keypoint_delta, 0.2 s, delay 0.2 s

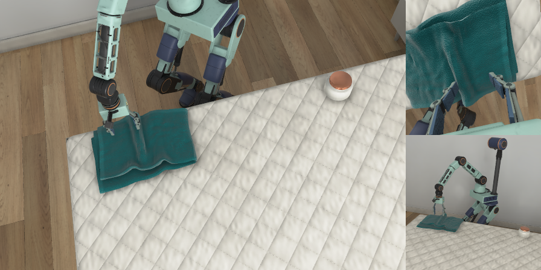R -408 1342 779, 0 100 1, -98 1 -22, 87. Camera 2039, -7 88 48, 100 8 0

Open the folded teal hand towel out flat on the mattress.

R422488444471500492524499502
